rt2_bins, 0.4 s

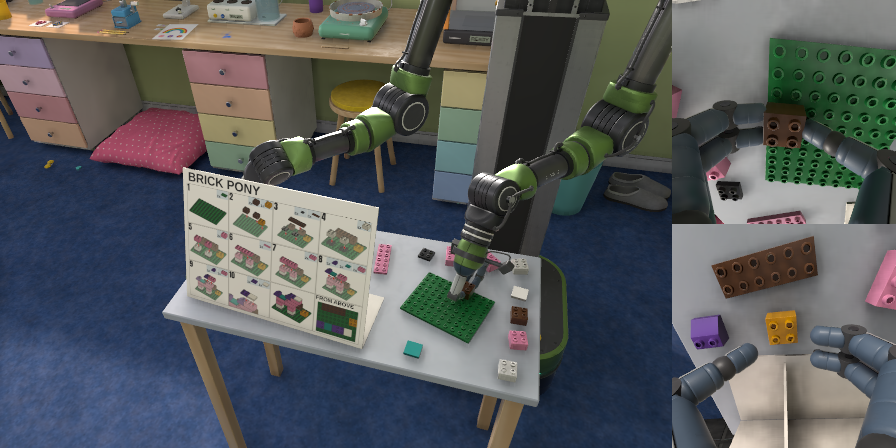R 446 -590 46, 0 0 -100, 2 100 0, 43, tips 0 -31 130, 12 30 131, -12 29 131. L 464 -92 14, -3 0 -100, 94 -34 -3, 27, tips 0 22 129, 12 -22 130, -12 -22 130. Base. Camera 1244 -96 848, -72 -26 -65, -30 95 -5

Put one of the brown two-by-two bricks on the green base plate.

0 128 128 128 128 128 128 168 128 128 128 128 128 128 128 128 128 128 128 126 128 128 128 231 128 128 129 128 128 128 128 128 128 128 128 128
